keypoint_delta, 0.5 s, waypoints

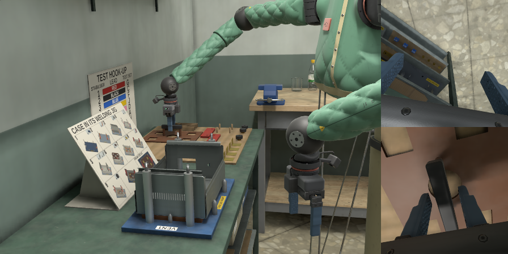R -113 524 2090, 0 100 -1, 25 1 97, 39. L 253 480 963, 0 100 0, 18 0 -98, 110. Base. Camera 583, -1 24 97, 100 4 0

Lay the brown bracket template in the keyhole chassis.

R502502500510500538490500462 L500501500501499500501500500 B500500500
